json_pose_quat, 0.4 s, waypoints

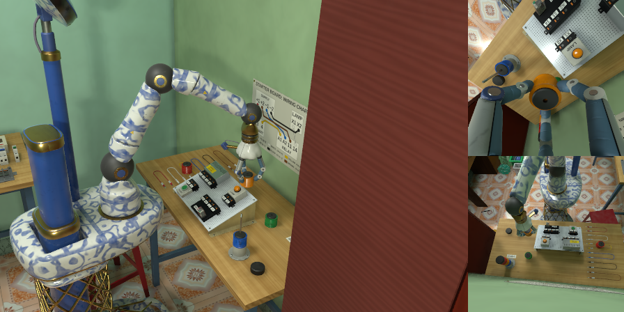R 471 -208 1020, 1 0 -100, 98 18 1, 43, tips 0 -30 145, 25 14 145, -26 14 145. Base. Camera -466 -1269 1862, 56 68 -47, 79 -61 4
{"arm": {"position": [0.471, -0.208, 1.020], "rotation": [0.004, 0.639, 0.769, 0.003], "gripper": 0.043, "thumb": [0.000, -0.030, 0.145], "index": [0.025, 0.014, 0.145], "middle": [-0.026, 0.014, 0.145]}, "base": [0.000, 0.000, 0.000]}

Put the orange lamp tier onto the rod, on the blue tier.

{"arm": {"position": [0.366, -0.313, 1.058], "rotation": [0.002, 0.639, 0.769, 0.000], "gripper": 0.028, "thumb": [0.000, -0.018, 0.140], "index": [0.007, 0.004, 0.137], "middle": [-0.008, 0.004, 0.138]}}
